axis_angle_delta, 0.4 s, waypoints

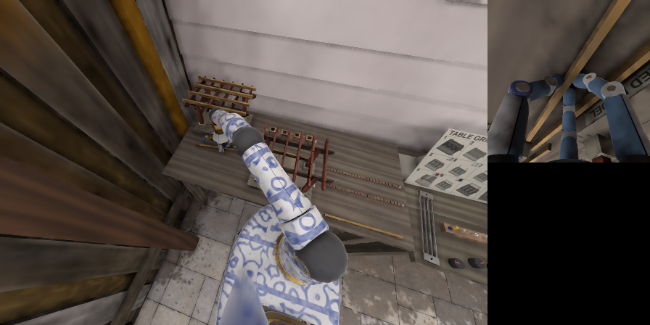R 500 447 18, 0 0 -100, 99 12 0, 14, tips 0 -16 147, 13 8 148, -11 7 148. Base. Camera 3 170 825, 47 14 -87, 29 -96 0

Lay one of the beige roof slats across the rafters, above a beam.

position: 0.0 0.0 0.0; gripper: 0.4; thumb: 0.0 0.4 -0.2; index: -0.6 -0.4 -0.3; middle: 0.7 -0.4 -0.3
base: 0.0 0.0 0.0
